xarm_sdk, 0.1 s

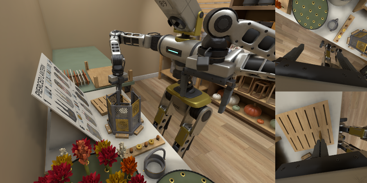R 351 -189 88, 0 0 -100, -99 -12 0, 2. L 306 352 312, 0 1 -100, 22 -98 -1, 110. Base. Camera 654 588 546, -43 -76 -48, -87 49 0
right.set_servo_cartesian([350.9, -189.1, 87.9, 179.9, -0.3, -83.3])
right.set_gripper_position(14)
left.set_servo_cartesian([305.9, 351.8, 311.6, -179.7, -0.1, 12.5])
left.set_gripper_position(850)
base.move(0.0, 0.0, 0.0)

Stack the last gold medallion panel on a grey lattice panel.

right.set_servo_cartesian([350.9, -189.1, 98.9, 179.9, -0.2, -83.2])
right.set_gripper_position(0)
left.set_servo_cartesian([305.9, 351.9, 311.5, -179.7, -0.1, 12.5])
